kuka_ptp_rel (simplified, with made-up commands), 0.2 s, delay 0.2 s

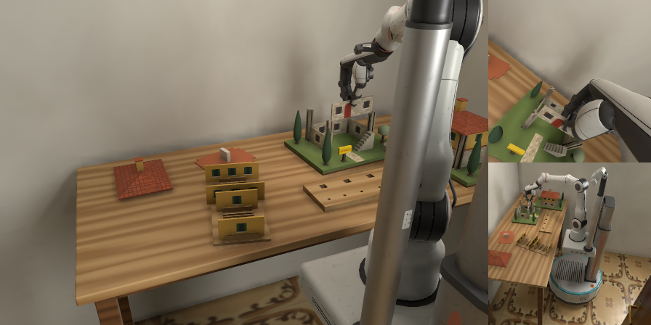R joints 30 1 104 18 50 -63, 599 -204 196, 7 -2 -100, 100 5 7, 0, tips 21 56 177, 34 76 179, 9 77 178, -14 61 80, -31 57 75. Torso joints 374. Base. Camera -460 531 621, 84 -29 -46, -34 -94 -3

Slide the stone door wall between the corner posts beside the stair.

PTP_REL {A1 0.38, A2 0.16, A3 0.31, A4 1.23, A5 0.04, A6 -0.99}
